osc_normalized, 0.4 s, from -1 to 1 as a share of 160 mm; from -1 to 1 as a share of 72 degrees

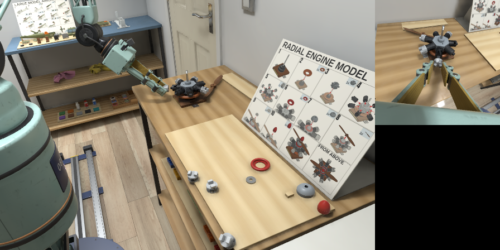R 545 312 858, 64 -32 -70, -45 -89 0, 28. Camera 293 -753 1353, 26 80 -53, 93 -36 -9

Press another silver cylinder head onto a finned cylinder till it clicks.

[0.058, -0.027, -0.001, 0.000, 0.000, 0.000, 0.70]
